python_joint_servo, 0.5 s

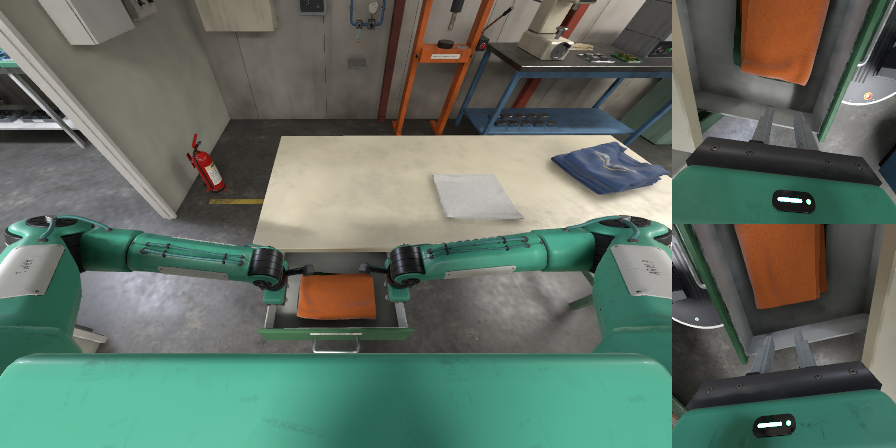R joints 67 44 -107 126 50 -74 0, 395 -162 834, 11 0 -99, 99 0 11, 30. L joints 67 44 -108 125 50 -73 1, 389 158 830, 9 -1 -100, -100 0 -9, 30. Torso joints 714. Base. Head 0 52. Camera 130 0 1498, 62 0 -79, 0 -100 0
right.servo_j([1.177, 0.771, -1.874, 2.191, 0.871, -1.291, 0.008])
right.gripper.move(0.030)
left.servo_j([1.176, 0.760, -1.887, 2.190, 0.874, -1.282, 0.023])
left.gripper.move(0.030)
torso.move(0.714)
base.move(0.000, 0.000, 0.000)
head.move(0.000, 0.901)

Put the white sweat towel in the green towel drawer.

right.servo_j([1.189, 0.752, -1.793, 2.170, 1.013, -1.350, 0.188])
right.gripper.move(0.058)
left.servo_j([1.283, 0.727, -1.860, 2.085, 1.094, -1.258, -0.314])
left.gripper.move(0.058)
head.move(0.002, 0.901)
